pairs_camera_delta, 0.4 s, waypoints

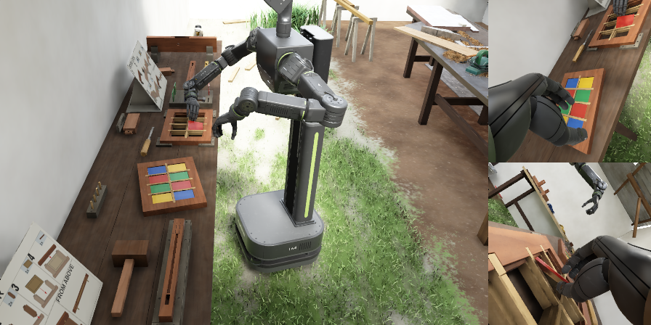R -257 -220 2166, -11 99 -8, 36 -4 -93, 13, tips 13 27 104, 18 52 105, 3 54 105, -11 54 102, -23 55 92. L -66 -103 1610, -2 83 56, 87 29 -40, 39, tips 13 -14 105, 17 -65 106, 3 -65 105, -11 -66 102, -23 -68 92. Base. Camera 1076, 2 -83 -55

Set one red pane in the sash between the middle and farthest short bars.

R: position x=+0 y=+15 z=-7 rotation rx=+0.0 ry=+0.1 rz=+0.1 grip=+1 thumb thumb_x=+0 thumb_y=-2 thumb_z=+1 index index_x=+0 index_y=+1 index_z=+1 middle middle_x=+0 middle_y=-2 middle_z=-1 ring ring_x=+0 ring_y=-1 ring_z=+0 little little_x=+0 little_y=+1 little_z=+0 | L: position x=+0 y=+0 z=+0 grip=+1 thumb thumb_x=+0 thumb_y=+0 thumb_z=+0 middle middle_x=+0 middle_y=+0 middle_z=+0 ring ring_x=+0 ring_y=+0 ring_z=+0 little little_x=+0 little_y=+0 little_z=+0
